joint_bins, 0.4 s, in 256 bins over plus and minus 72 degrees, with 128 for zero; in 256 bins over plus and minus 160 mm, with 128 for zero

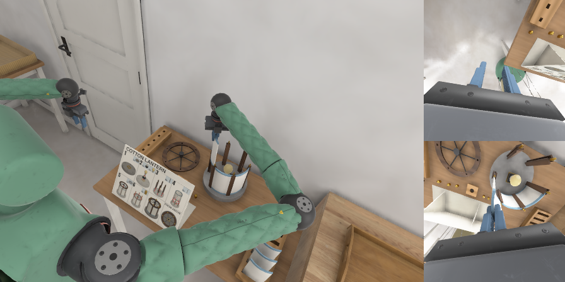R joints 85 43 -80 107 88 -97 30, 757 -161 1142, 0 0 -100, 54 -84 0, 4. L joints 97 89 -100 134 -93 87 49, 504 456 1081, 0 0 -100, 7 -100 0, 36. Torso joints 768. Base. Camera 2 -463 1981, 63 26 -73, 49 -86 11

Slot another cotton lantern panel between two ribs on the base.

124 128 124 128 123 134 127 15 128 128 128 128 128 128 128 84 127 128 128 128
